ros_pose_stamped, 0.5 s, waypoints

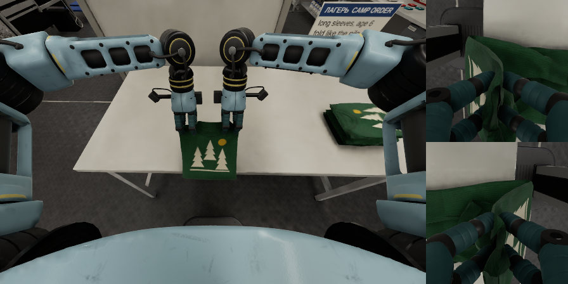R 407 -55 165, -26 0 -96, -96 -3 26, 0, tips 19 -7 132, 19 9 133, -19 8 134, -19 -8 133. L 403 79 164, -27 0 -96, 96 2 -27, 0, tips 18 9 130, 19 -7 130, -19 -9 131, -19 7 129. Base. Head 0 57. Camera 124 0 529, 54 0 -84, 0 -100 0
right_pose: {position: {x: 0.4066, y: -0.0552, z: 0.1655}, orientation: {x: 0.710, y: -0.692, z: -0.095, w: 0.093}}
right_gripper: {position: 0.0000}
right_thumb: {thumb_x: 0.0187, thumb_y: -0.0066, thumb_z: 0.1317}
right_index: {index_x: 0.0186, index_y: 0.0088, index_z: 0.1328}
right_middle: {middle_x: -0.0186, middle_y: 0.0077, middle_z: 0.1336}
right_ring: {ring_x: -0.0186, ring_y: -0.0081, ring_z: 0.1331}
left_pose: {position: {x: 0.4027, y: 0.0790, z: 0.1642}, orientation: {x: -0.694, y: -0.707, z: 0.094, w: 0.096}}
left_gripper: {position: 0.0000}
left_thumb: {thumb_x: 0.0183, thumb_y: 0.0090, thumb_z: 0.1297}
left_index: {index_x: 0.0186, index_y: -0.0072, index_z: 0.1303}
left_middle: {middle_x: -0.0186, middle_y: -0.0089, middle_z: 0.1307}
left_ring: {ring_x: -0.0186, ring_y: 0.0074, ring_z: 0.1295}
base: {forward: 0.0000, left: 0.0000, turn_left: 0.000}
head: {pan: 0.000, tilt: 1.000}

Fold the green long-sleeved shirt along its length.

right_pose: {position: {x: 0.4396, y: -0.0546, z: 0.1235}, orientation: {x: 0.701, y: -0.682, z: -0.149, w: 0.144}}
right_thumb: {thumb_x: 0.0187, thumb_y: 0.0205, thumb_z: 0.1144}
right_index: {index_x: 0.0186, index_y: -0.0310, index_z: 0.1030}
right_middle: {middle_x: -0.0186, middle_y: -0.0335, middle_z: 0.1016}
right_ring: {ring_x: -0.0186, ring_y: 0.0331, ring_z: 0.1023}
left_pose: {position: {x: 0.4351, y: 0.0795, z: 0.1226}, orientation: {x: -0.683, y: -0.700, z: 0.146, w: 0.148}}
left_thumb: {thumb_x: 0.0183, thumb_y: -0.0134, thumb_z: 0.1171}
left_index: {index_x: 0.0186, index_y: 0.0252, index_z: 0.1071}
left_middle: {middle_x: -0.0186, middle_y: 0.0247, middle_z: 0.1072}
left_ring: {ring_x: -0.0186, ring_y: -0.0245, ring_z: 0.1071}
base: {forward: -0.0001, left: 0.0000, turn_left: 0.000}
